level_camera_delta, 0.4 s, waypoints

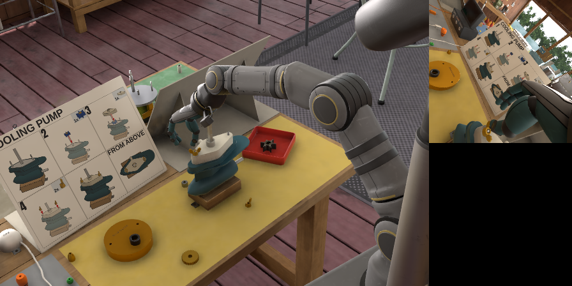R -122 801 1070, 0 100 -1, -91 0 41, 27, tips 8 23 103, 17 63 105, 3 63 105. Base. Camera 1013, -4 60 80, 100 6 0

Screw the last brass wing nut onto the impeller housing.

R583520465501498500502t504496501i500498500m500498500 B500500500
